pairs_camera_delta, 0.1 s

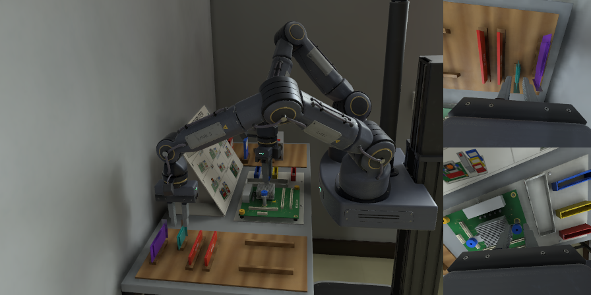R 161 102 1461, 5 93 35, 42 -34 84, 27. L -117 209 1167, 5 93 35, -98 -2 19, 24. Base. Camera 679, -5 -94 -35

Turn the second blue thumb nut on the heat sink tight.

R: position x=+0 y=+0 z=-1 rotation rx=-0.1 ry=-2.5 rz=-1.0 grip=-6 | L: position x=+0 y=+0 z=+0 rotation rx=-0.1 ry=+0.0 rz=+0.0
